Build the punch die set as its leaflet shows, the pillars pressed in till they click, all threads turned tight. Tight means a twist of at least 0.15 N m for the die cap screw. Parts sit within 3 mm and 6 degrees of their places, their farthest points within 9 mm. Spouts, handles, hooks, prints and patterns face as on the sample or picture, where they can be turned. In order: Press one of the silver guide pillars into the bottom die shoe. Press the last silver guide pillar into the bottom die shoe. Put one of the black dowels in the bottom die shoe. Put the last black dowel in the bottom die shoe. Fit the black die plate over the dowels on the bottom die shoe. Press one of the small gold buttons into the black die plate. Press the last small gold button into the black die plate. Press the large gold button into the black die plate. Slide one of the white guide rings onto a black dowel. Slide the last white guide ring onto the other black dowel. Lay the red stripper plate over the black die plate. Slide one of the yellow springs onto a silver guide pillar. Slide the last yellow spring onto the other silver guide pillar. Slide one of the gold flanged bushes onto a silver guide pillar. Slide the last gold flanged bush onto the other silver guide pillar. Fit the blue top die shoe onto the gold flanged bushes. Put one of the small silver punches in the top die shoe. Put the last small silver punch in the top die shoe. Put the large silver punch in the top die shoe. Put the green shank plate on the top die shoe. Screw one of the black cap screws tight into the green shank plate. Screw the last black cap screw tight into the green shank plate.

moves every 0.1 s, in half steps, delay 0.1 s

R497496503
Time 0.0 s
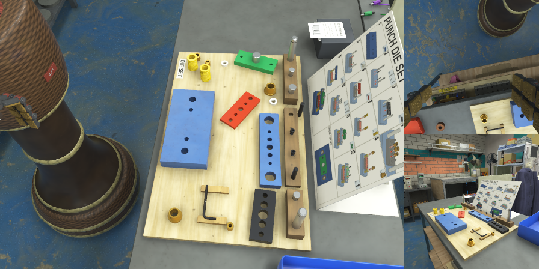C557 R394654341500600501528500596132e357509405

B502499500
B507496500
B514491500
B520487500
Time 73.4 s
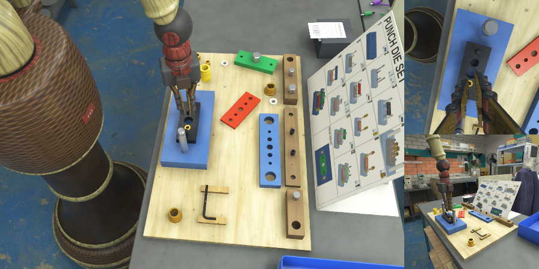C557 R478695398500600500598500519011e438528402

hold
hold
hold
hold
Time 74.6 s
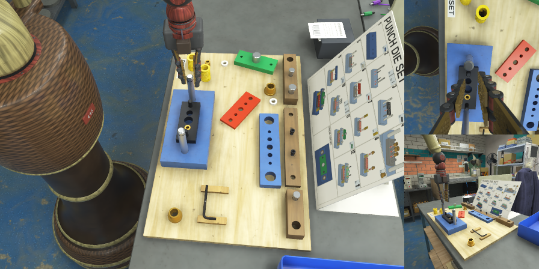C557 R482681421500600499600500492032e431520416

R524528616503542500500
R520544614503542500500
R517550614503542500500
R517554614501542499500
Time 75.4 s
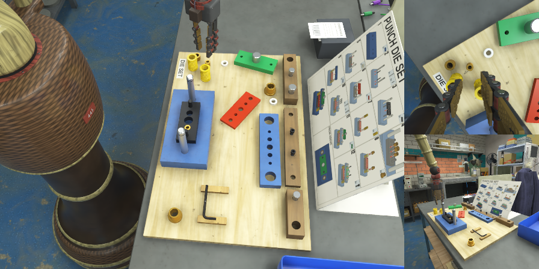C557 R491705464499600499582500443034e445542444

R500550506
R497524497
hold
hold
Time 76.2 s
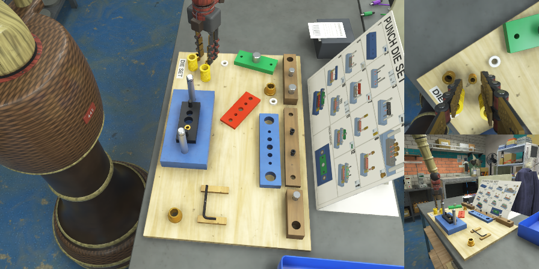C557 R491712466500600499581500442034e448548446

R496496496
R496496496
hold
hold
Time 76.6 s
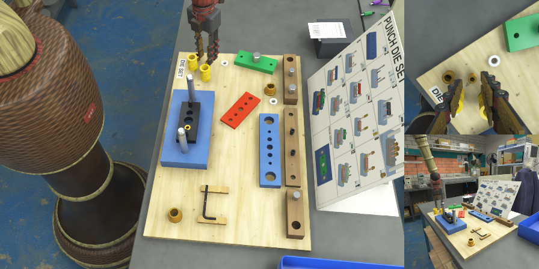C557 R491712465500600500581500442034e448547446

hold
R499512499
R500528500501500499474
R499526499
R500512500
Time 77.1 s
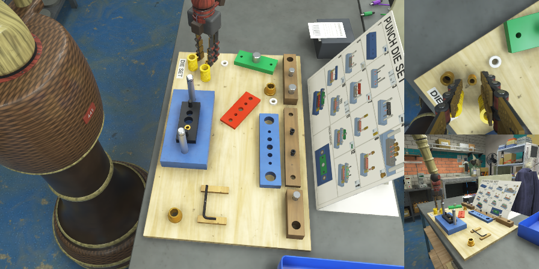C557 R491716465500600500581500442034e450551446

R499502499
hold
hold
hold
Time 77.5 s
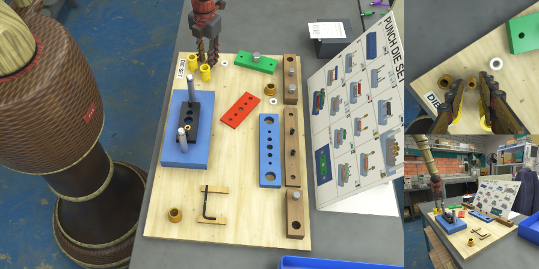C557 R491717465500600500581500442021e450552447

hold
hold
R497480500
R497460497
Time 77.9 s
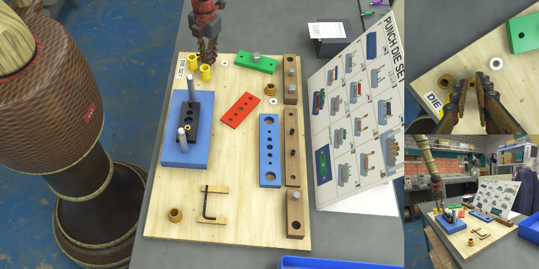C557 R491717465500600500581500442016e450551446

R496428490
R491408476
R486406446
R479418414
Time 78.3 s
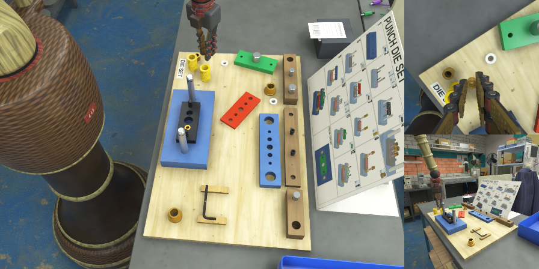C557 R491702462501600500581499442015e442537440

R475428395
R474430391
R474432391
R474436391
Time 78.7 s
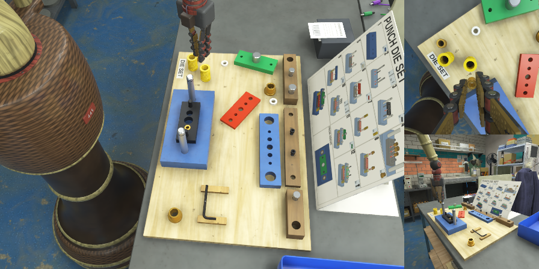C557 R486687440501600501581500442015e433524425

R473456387
R472482383
R475528393
R479566411
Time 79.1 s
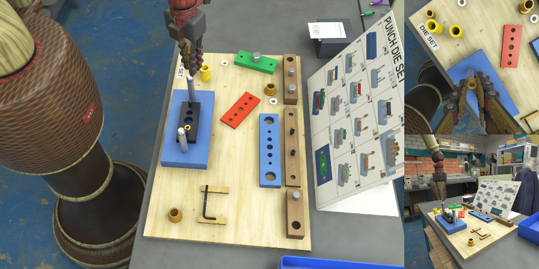C557 R480680417501600501581500442015e429520412

R484586438
R492582464497500500500
R492564485
R494540497
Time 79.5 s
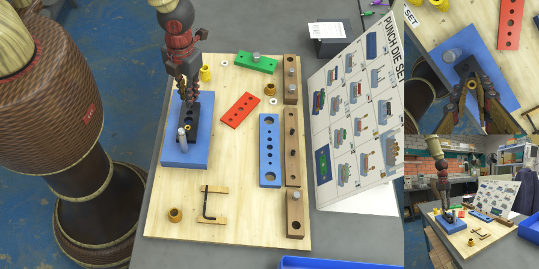C557 R478697406500600501581501442015e440531407

R494518500
hold
hold
hold
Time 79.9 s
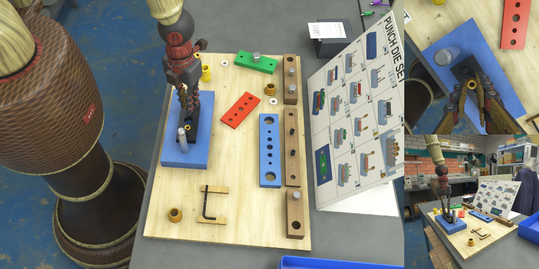C557 R477701406500600500581500442015e441533407

R500502497
R500508500
R499510499
R499508499
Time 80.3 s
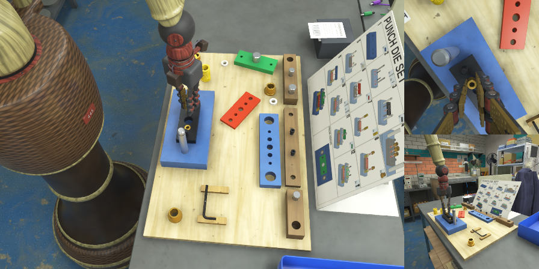C557 R478703406500600500581500442015e443534407

R496508498
R494508500
R493510498
R493514498
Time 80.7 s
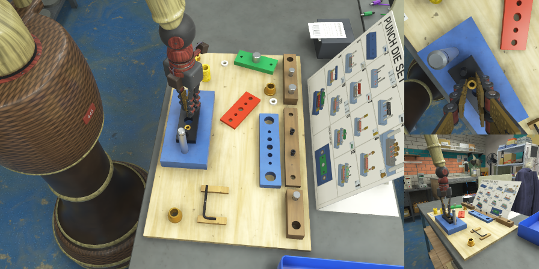C557 R478704406501600500581499442015e443535407

hold
hold
R496506498
R496502498501500501510
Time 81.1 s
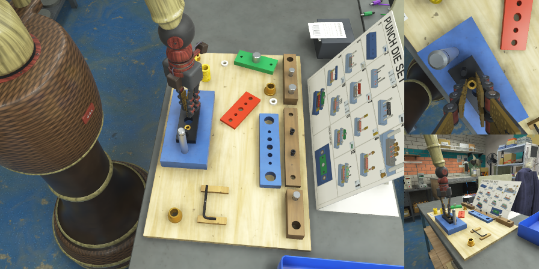C557 R478704406501600500581499442015e444536407

R496500498500500500509
R496500498500500500500
hold
hold
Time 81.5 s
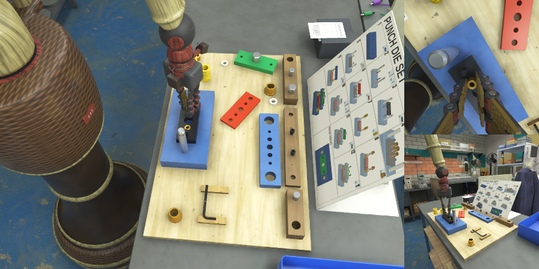C557 R478704406500600500581500442019e444536407

hold
R496494498
R496482498
R497472497
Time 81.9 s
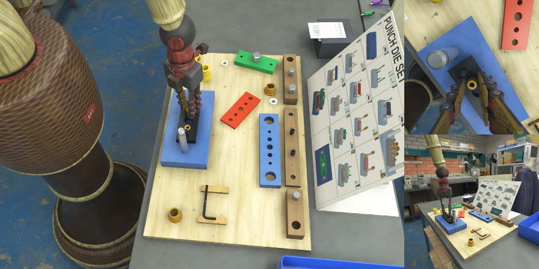C557 R478704406500600500581500442024e443535407

R499478499
hold
hold
R500496497500500500488
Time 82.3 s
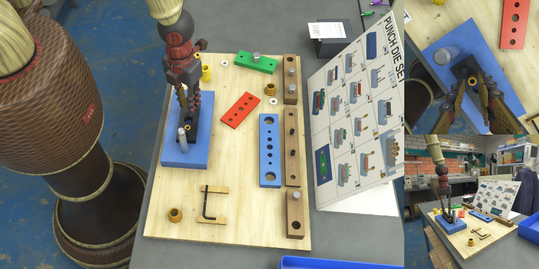C557 R478701406500600500581500442024e441533407

R499496499
hold
hold
hold
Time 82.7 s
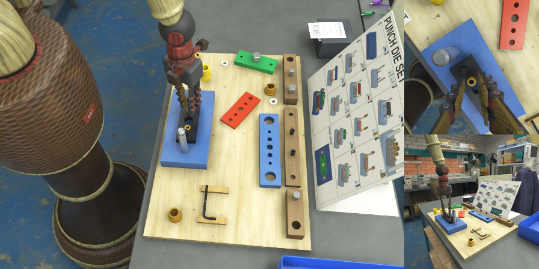C557 R478701406500600500581500442024e441533407

hold
hold
hold
R497498497
R497504497
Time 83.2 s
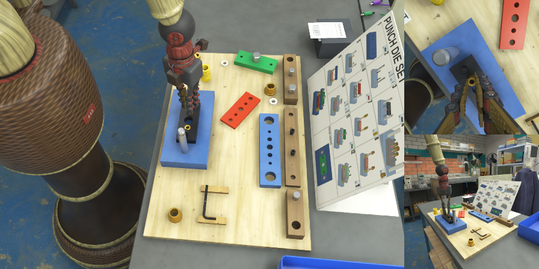C557 R478701406500600500581500442012e441533407

R497510500
R497516500
R496518498
R493524498
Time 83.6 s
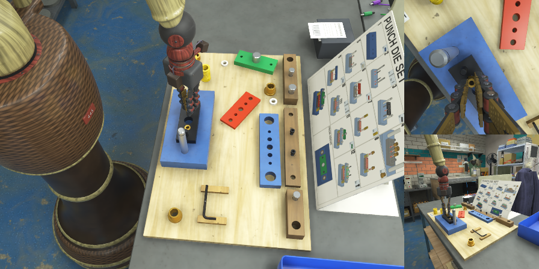C557 R478703406500600500581500442012e443534407

R492532500
R490540498
R490548498500500503497
R487556498
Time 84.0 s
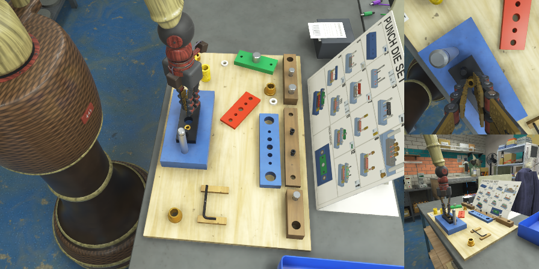C557 R478703406501600500581499442014e444536407

R487562498
R503500497
hold
hold
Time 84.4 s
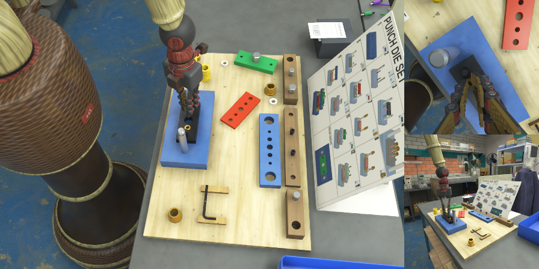C557 R478704406499600500581501442010e444536406

hold
R494504500500500497500
hold
R497500497
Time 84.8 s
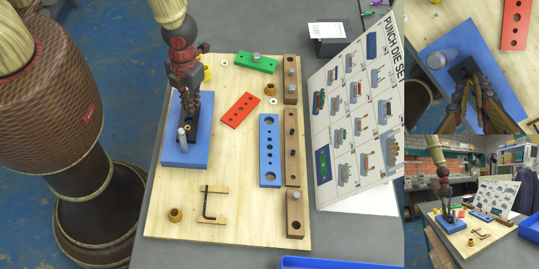C557 R478704406500600501581501442010e444536406

R497498497499500499500
R497492497
R496488498499500499525
R493486498
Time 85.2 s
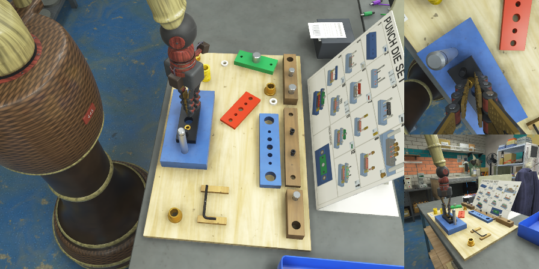C557 R479703406500600500581500442010e443535407

R489490499
hold
R494496500
hold
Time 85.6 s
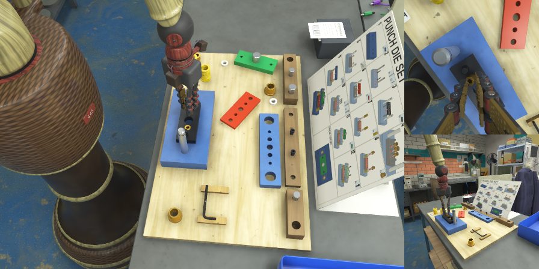C557 R477702406501600500581499442021e442533407

hold
hold
hold
hold
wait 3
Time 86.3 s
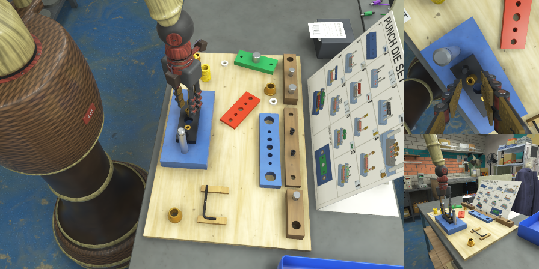C557 R477702406500600500581499442036e442533407

R494498497495500491490
R493498498488500484500
R493498504487500482500
R496498504489500483500
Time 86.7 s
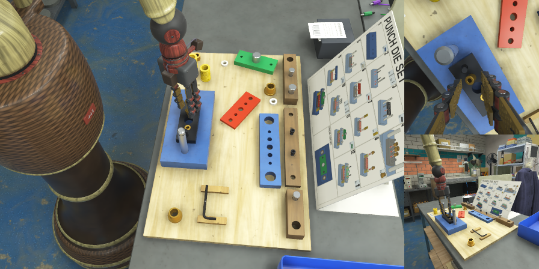C557 R477702406509599493581489442035e435534410

R494500503491500484500
R494502500489500485500
R496504501491500487500
R496504501492502488500
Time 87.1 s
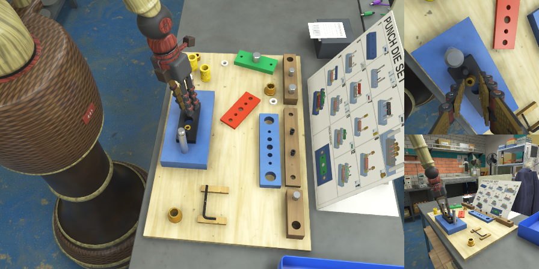C557 R476703407519597486579476444026e418541413

R496504501493500490500
hold
hold
hold
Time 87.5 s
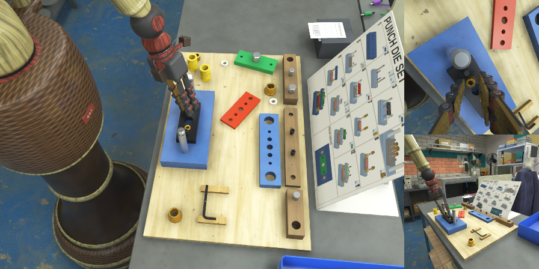C557 R476704407524596483578471444026e408547413

hold
hold
hold
R496496498
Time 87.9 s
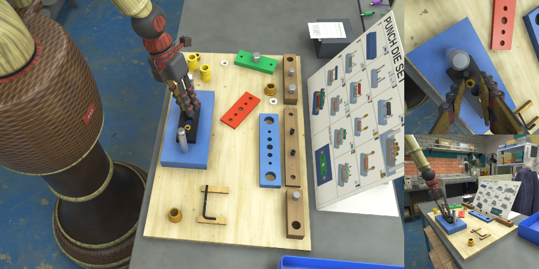C557 R476704407523596483578471444026e407547413

hold
R499500499e503506500
R497502500503500503500e514502501
R497502500504502504482
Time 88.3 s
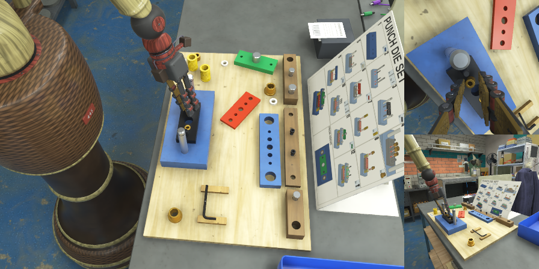C557 R476705407523596484578472444026e408547413

R500498500
hold
hold
hold
